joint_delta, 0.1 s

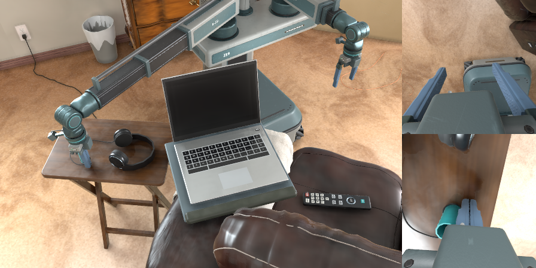R joints 68 198 198 0 -90 -123, 344 -911 631, 0 0 -100, 81 -58 0, 0. L joints 0 3 23 0 -90 0, 476 172 632, 0 0 -100, 0 -100 0, 80. Torso joints 381. Camera 1334 -925 1734, -61 29 -74, 48 88 -5

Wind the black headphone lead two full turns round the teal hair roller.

R494494494500499316501
